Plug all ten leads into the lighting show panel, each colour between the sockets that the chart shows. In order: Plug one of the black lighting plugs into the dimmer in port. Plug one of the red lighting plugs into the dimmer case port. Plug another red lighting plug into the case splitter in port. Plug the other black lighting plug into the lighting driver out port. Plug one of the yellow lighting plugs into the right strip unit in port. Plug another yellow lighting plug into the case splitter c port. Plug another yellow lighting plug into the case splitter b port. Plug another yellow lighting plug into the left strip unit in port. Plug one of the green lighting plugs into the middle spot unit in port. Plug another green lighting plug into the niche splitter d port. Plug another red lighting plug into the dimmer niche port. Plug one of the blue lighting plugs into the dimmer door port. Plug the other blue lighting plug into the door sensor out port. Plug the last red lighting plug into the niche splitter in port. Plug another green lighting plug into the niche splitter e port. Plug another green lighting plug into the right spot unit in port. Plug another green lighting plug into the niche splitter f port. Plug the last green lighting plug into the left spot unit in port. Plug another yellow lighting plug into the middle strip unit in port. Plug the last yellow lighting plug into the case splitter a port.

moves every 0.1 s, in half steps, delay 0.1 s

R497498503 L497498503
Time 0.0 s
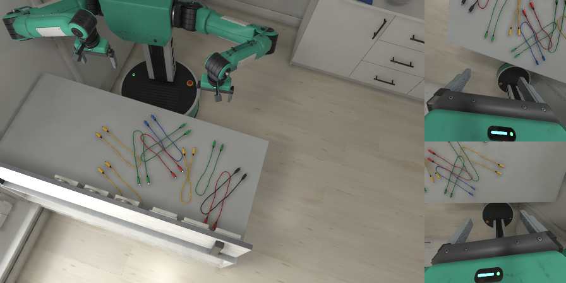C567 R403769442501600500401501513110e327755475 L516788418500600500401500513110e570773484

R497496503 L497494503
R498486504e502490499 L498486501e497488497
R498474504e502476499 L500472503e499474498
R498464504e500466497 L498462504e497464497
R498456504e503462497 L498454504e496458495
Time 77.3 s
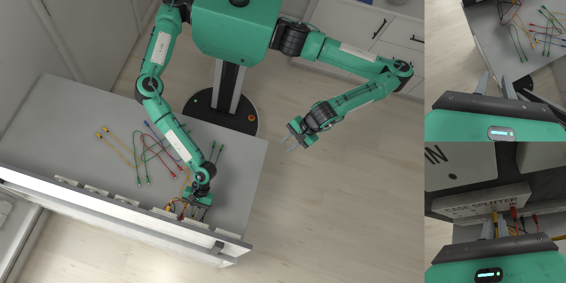C567 R496823300479572433404500529011e454761410 L585788367464591482439491579031e684746426

R490500482
R491500487
R490498485
hold
hold
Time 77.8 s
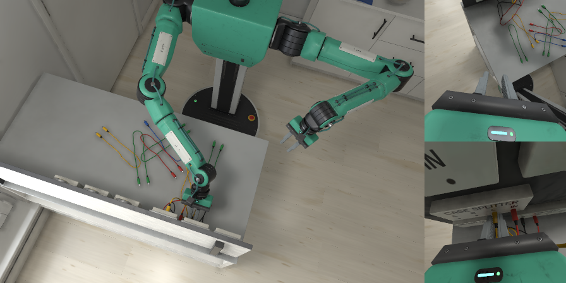C567 R496823299480573434404500529011e456762410 L585788367464591482439491579031e683746426

R492498494497500500500
R494498502498500501515 L494500500500502500500
R495498504 L480508504498512501500
R498498507500500500514 L462518512497522503500
R507492526499500498500 L446528518495532504500
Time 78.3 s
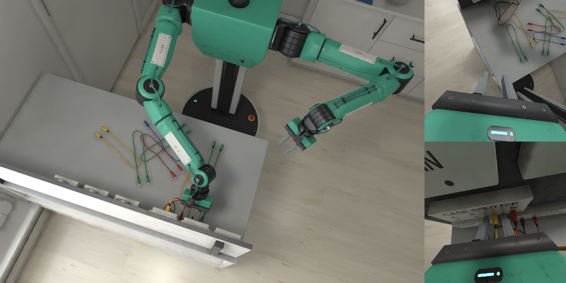C567 R495823299479573435404499529028e455761410 L581790367461591485446491584031e682745424

R514484546 L435534520494540505500
R521480564 L422542521494548505500
R522476576500500500503e467472508 L414548520495554507500e449484430
R518474593502498499500e455466513 L409552521497556508500e442486426
R508470603503498497500e445468519 L411550520495556510500e437496425
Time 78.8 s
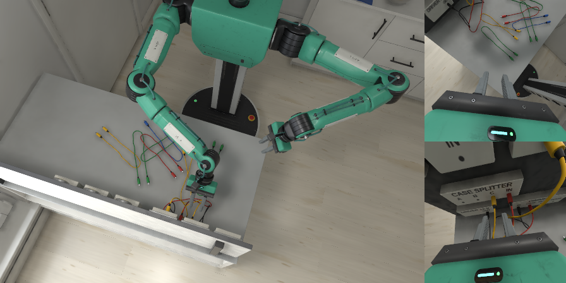C567 R501818317480572434404500529031e444755413 L560803372453588501489493599031e671742408

R493466607505496496500e433470527 L411550523498556510500e426504422
R476466603506496495500e424470535 L412548521498554510500
R458468601508494493500 L411548520498554510500
R447468594509494492500 L411550520499556508500
R439470588509494492500e411480560 L414548520501554510500
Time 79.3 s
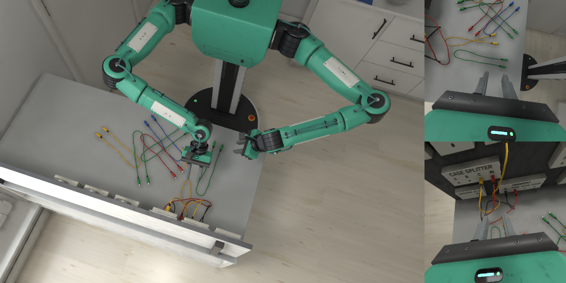C567 R493810343487576436403504524031e422747424 L536817377452584525541496591031e649746388

R435470587509492492500e409480569 L414548520501554510500
R435470587508492491500e413480577 L417548520502554509500
R432470586508492491500 L415548522504554507500
R431470588511492491500 L417550520504552507500e376554462
R432470586511492491500 L421552519504550507500e381552474
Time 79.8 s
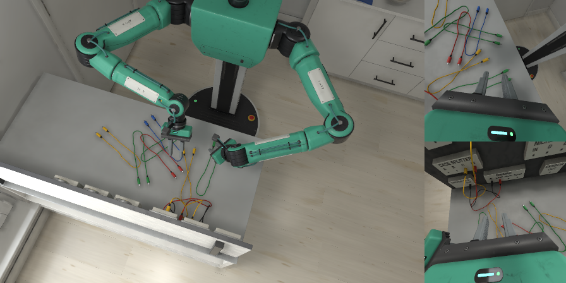C567 R475802366498581441402510517031e398742445 L513831382465580550580498560031e620759374

R432470586509490492500 L425556518504546507500e382556484
R434470585509490492500 L435558517504540505500e387554493
R434470585509492492500 L452556513503530503500
R435470584510492494500 L471554507500520503500
R437470585510490494500 L489546502
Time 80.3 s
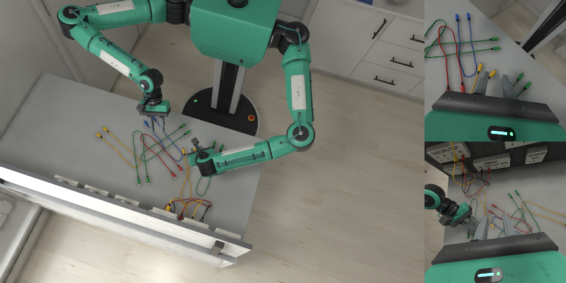C567 R457795388508585448402516511031e381741476 L498847385481577561595500530031e595773373

R437468585510490494500 L498534501500502500500
R437468585509490492500 L503516500
R435470584509490492500
R435470584510490494500
R438470578509490495500
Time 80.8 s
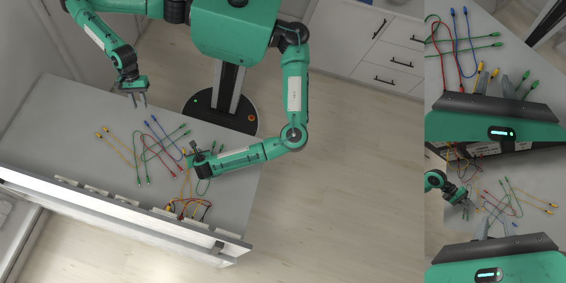C567 R439787411518588456403522503031e375747510 L497851385482576562596500529031e593776373

R446474569508492493500 L503500500
R455478558507494496500
R467482545506494498500
R477486531506494498500
R489492518
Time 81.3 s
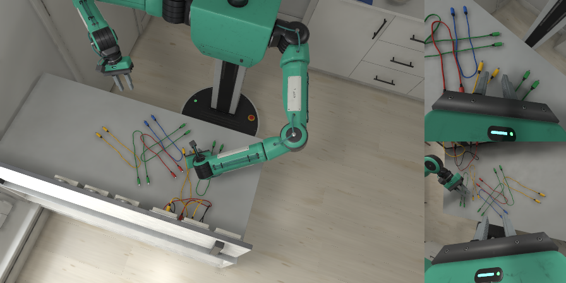C567 R427782425525589463403526498031e377751528 L497851385482577562596500529031e593776373

R498496507500500500500
hold
hold
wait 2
R506498500 L506498500
hold
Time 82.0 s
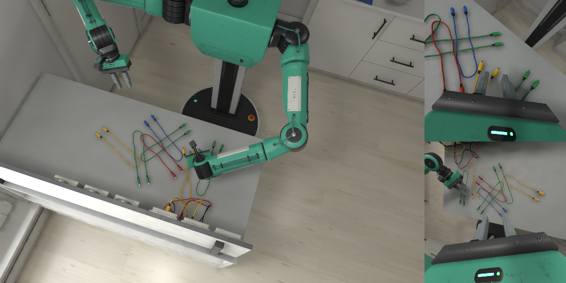C567 R427782425525589463403526498031e377752529 L497851385482577562596500529031e593776373

hold
hold
L501506507
L499514514498502501500e490504501
L497522521e486508502
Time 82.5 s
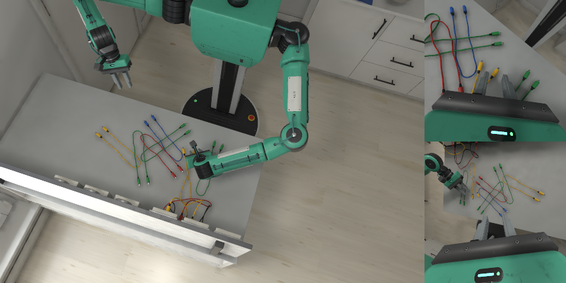C567 R427782425525589463403526498031e377752529 L497853386482577562596500528031e592777373

L496528522500502500500
L496534520500502500500
L498536515498502501500
L501534510
L501526504
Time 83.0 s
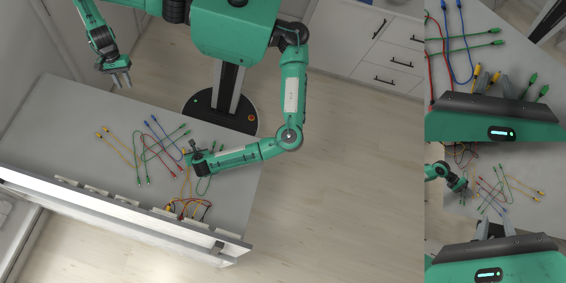C567 R427782425525589463403526498031e377751529 L496862391483577562596500527031e590782375

L501520502
L501514502
hold
L503504500
L503504500500500500469
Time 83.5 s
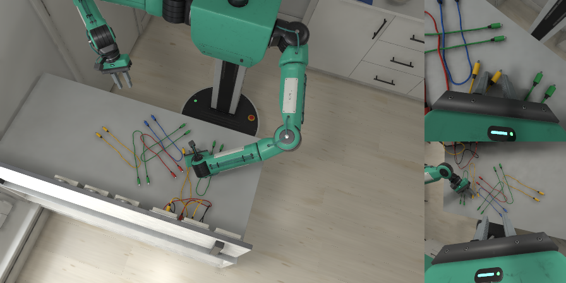C567 R427782425525589463403526498031e377751529 L496865391482577562596500527031e589784376

hold
hold
hold
hold
hold
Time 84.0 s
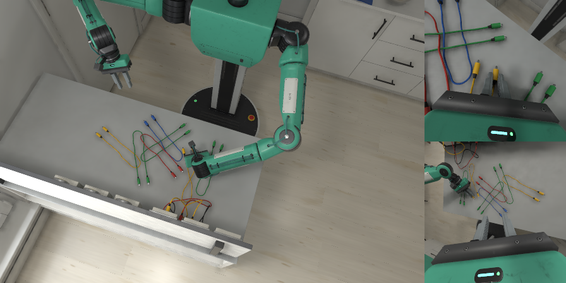C567 R427782425525589463403526498031e377751529 L496865390482577562596500527012e589784376

hold
hold
hold
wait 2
L504484502500498500500e502486496
L506462500500494500500e513472491
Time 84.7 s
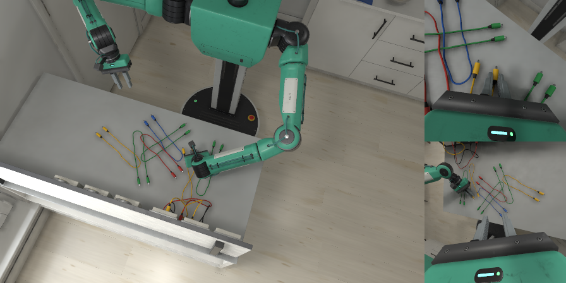C567 R427782425525589463403526498031e377751529 L496865391482577562596500527012e589783375

L512440495498482501500e540464488
L523430490500468500500e569460490
L532418482501452502500e590450493
L537414478501442502500e606442500
L540416476500438500500e604440507
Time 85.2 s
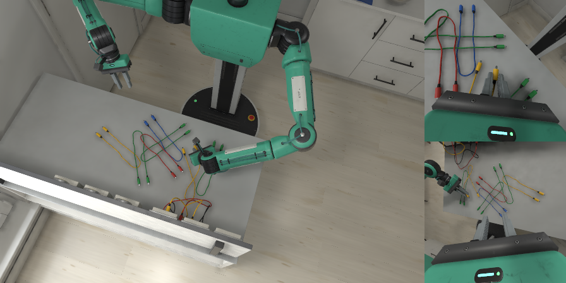C567 R427782425525589463403526498031e377751529 L501847387465577554584501554012e609770373

L540420476500436500500e600436513
L538422477500436500500e584430517
Re499498493 L538426474500436500500e575426522
L535434467503436500500e560424522
L531440457501436502500
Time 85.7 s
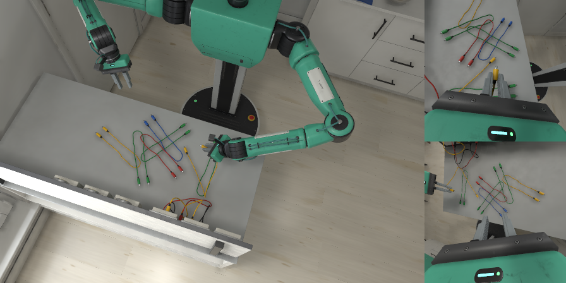C567 R427782425525589463403526498031e377751529 L511826380441577524539501592012e632750378

L526456448500436500500
L521466436500434500500
L515480426502436499500e500470506
L511492416502434499500e502512499
L506506404500434500500e488534489
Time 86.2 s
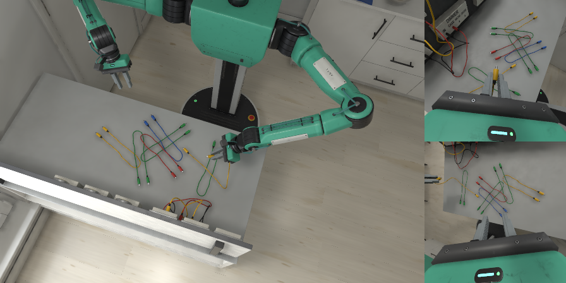C567 R427782425525589463403526498031e377752529 L516817363437577488481500598012e636738381

L501516395497434500500e470540481
L497522394497436500500e459542478
L495522392498438501500e450540477
L495522395498440501500e439538476
L494522396500440500500e428536476
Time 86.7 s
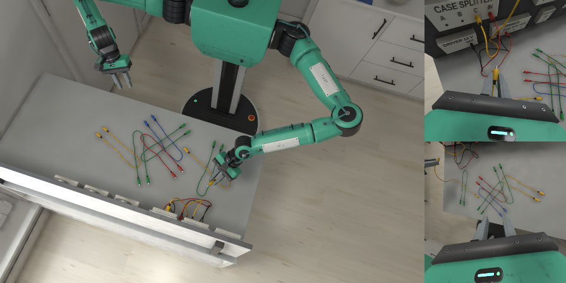C567 R427782425525589463403526498031e377752529 L515822334454576455430500571012e625748376

L491516402499442498500e422530478
L486510408499446498500e413524480
L478506426500458500500e415516485
L471500446500474500500
L473500463500488500500
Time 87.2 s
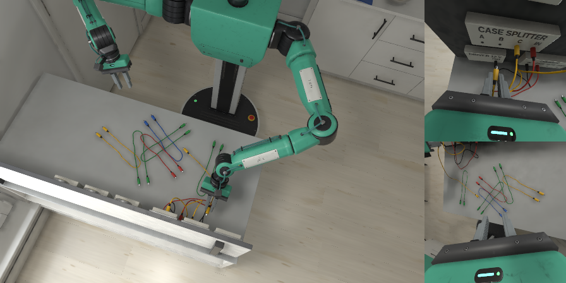C567 R427782425525589463403526498031e377752529 L511826312477577440406500535012e609752372

L477498477
L491498489
L497498497
hold
hold
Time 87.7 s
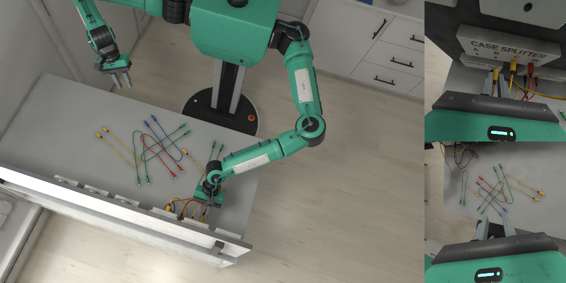C567 R427782425525589463403526498031e377752529 L506826305481577439405500530012e600754371

L508490493500498500500
L510482484
L505484482
L500492484
L498498486
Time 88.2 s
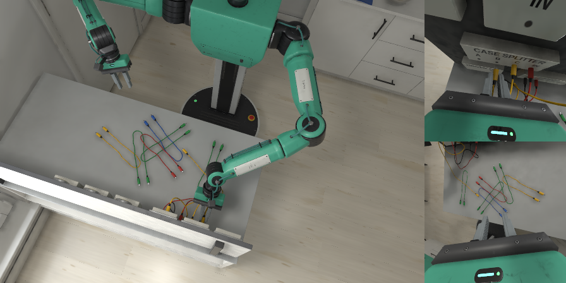C567 R427782425525589463403526498031e377752529 L507824302481577439404500529012e600753371

L498498486498500501500
L499498487
L499498487
L498498486
L497498481
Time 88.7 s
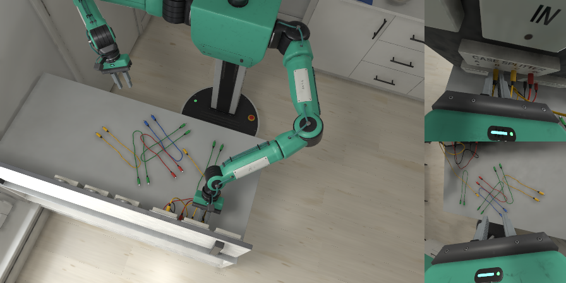C567 R427782425525589463403526498031e377752529 L506824299481577439404500529012e598754371

L495498483
L498496489
L499496487
hold
hold
L500496494498500501500e496494498
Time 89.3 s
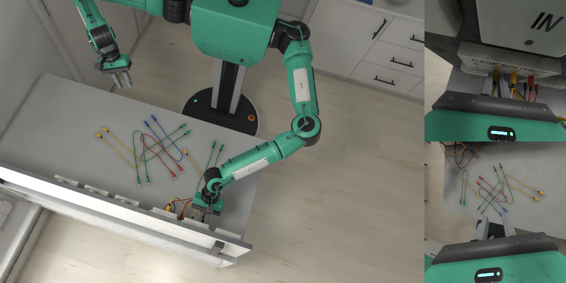C567 R427782425525589463403526498031e377752529 L506824298481577439404500529012e597755371

L501496502498500501515
L503498503
hold
hold
L504494507500500500500
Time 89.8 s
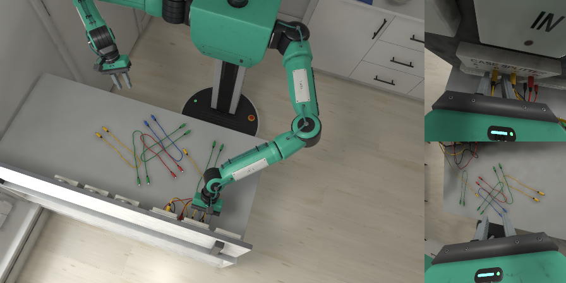C567 R427782425525589463403526498031e377752529 L506824298481577439404500529027e597754371

L507488520
L513482539500500500503
L521476557
L522474571500504500500e541476504
L519476588500516500500e552472508
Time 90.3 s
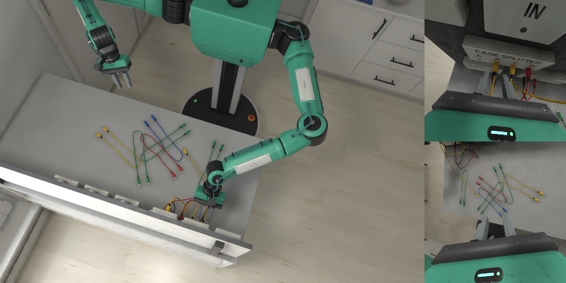C567 R427782425525589463403526498031e377752529 L508820307481577439404500530030e605750371

L512482599500530500500e559480509
L501494601500546500500e557490511
L490508597502558499503
L483520587502566499500
L475524575500568500500e524498506
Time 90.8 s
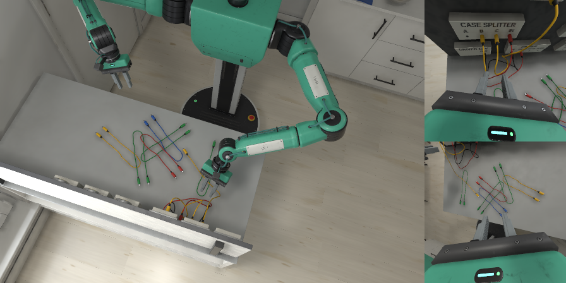C567 R427782425525589463403526498031e377752529 L508818333460577450422500563033e620747374

L474528571501568502500
L474528568503568500500
L476526567500566500500
L476524564500566500500
L476524564501564502500
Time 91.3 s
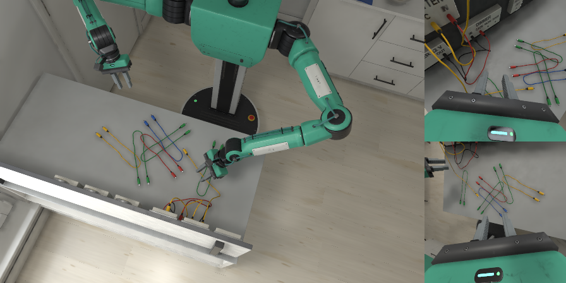C567 R427782425525589463403526498031e377752529 L501826351439577483473501596033e619745374

L476524564501562502500e498572494
L479526564501562502500
L479526567501566502500
L476526569501568502500
L474528568500568500500e442558495
